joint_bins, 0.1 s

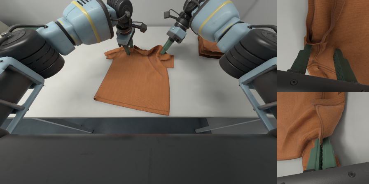R joints 122 12 -82 27 -63 99 -66, 659 -133 840, -29 50 -81, 94 0 -34, 2. L joints 122 8 -82 55 -103 82 -63, 696 50 827, 23 -8 -97, -91 33 -24, 42. Torso joints 288. Base. Head 0 60. Camera 216 0 1171, 50 0 -87, 0 -100 0

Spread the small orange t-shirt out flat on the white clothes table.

128 128 128 128 128 128 128 1 128 127 128 127 128 129 128 96 128 128 128 128 128 128
